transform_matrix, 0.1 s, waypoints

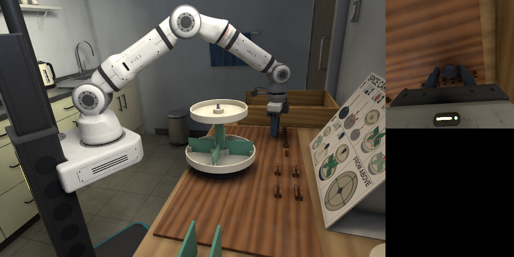R 584 -402 36, 0 0 -100, 94 33 0, 50. Base. Camera -226 -860 428, 60 71 -38, 74 -67 -8
matrix: -0.333 0.943 -0.002 0.584 0.943 0.333 0.003 -0.402 0.003 -0.001 -1.000 0.036; gripper: 0.050
base: 0.000 0.000 0.000

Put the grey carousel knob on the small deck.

matrix: -0.332 0.943 -0.002 0.584 0.943 0.332 0.003 -0.402 0.003 -0.001 -1.000 0.036; gripper: 0.010
